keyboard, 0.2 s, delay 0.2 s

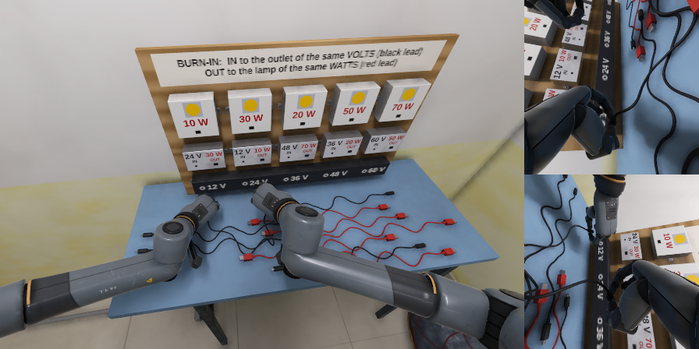R 28 522 403, 24 73 65, -84 -18 51, 1, tips 16 33 107, 25 56 110, 6 45 63, -14 43 57. L -189 604 429, -37 73 58, -70 19 -69, 1, tips 17 -33 107, 25 -57 109, 6 -45 64, -14 -42 57. Base. Camera 671, 0 72 70, 100 0 0

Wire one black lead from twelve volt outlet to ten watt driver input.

R> a26 r8 w29 q8 x1 L> a2 r1 w11 e7 x1
